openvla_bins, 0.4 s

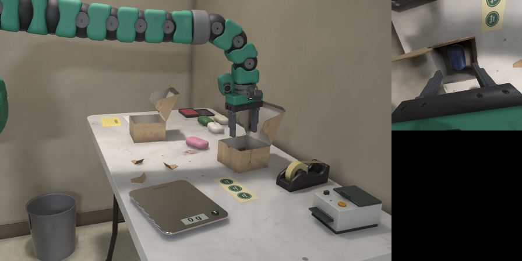R 149 0 1165, 2 94 33, -86 18 -48, 72. Camera 458, 4 -95 -30

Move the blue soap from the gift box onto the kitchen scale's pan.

128 132 129 127 128 129 167
